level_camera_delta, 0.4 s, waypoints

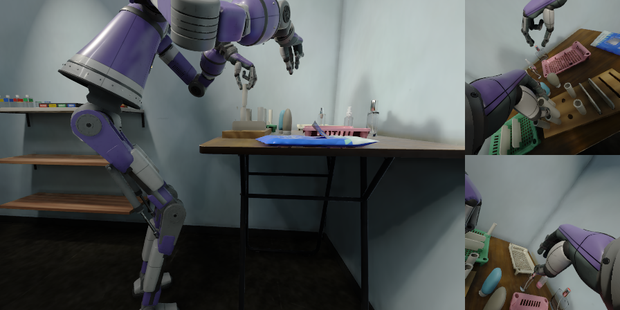R 223 -195 820, 33 82 47, 47 -58 67, 24, tips 15 27 125, 23 66 125, 6 67 126, -10 40 66. L 52 -143 918, 1 100 0, -99 1 14, 14, tips 15 -33 124, 24 -61 126, 6 -63 125, -10 -43 55. Base. Camera 806, 0 16 99, 100 0 0

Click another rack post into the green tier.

R499500500500500500501t500500500i500500500m500500500r500500500 L482524580500500501486t502481494i498510496m499508497r500500500 B500500500
